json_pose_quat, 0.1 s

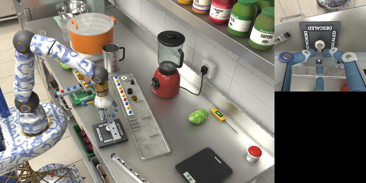R 373 -231 135, 6 -3 -100, 64 77 2, 30, tips 0 -22 144, 16 6 144, -27 14 147. Base. Camera 27 -1113 1107, 38 65 -65, 87 -49 2
{"arm": {"position": [0.373, -0.231, 0.135], "rotation": [0.033, 0.338, 0.941, -0.003], "gripper": 0.030, "thumb": [0.000, -0.022, 0.144], "index": [0.016, 0.006, 0.144], "middle": [-0.027, 0.014, 0.147]}, "base": [0.000, 0.000, 0.000]}

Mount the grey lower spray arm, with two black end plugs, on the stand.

{"arm": {"position": [0.373, -0.231, 0.127], "gripper": 0.015, "thumb": [0.000, -0.019, 0.143], "index": [0.008, 0.007, 0.141], "middle": [-0.015, 0.007, 0.142]}}
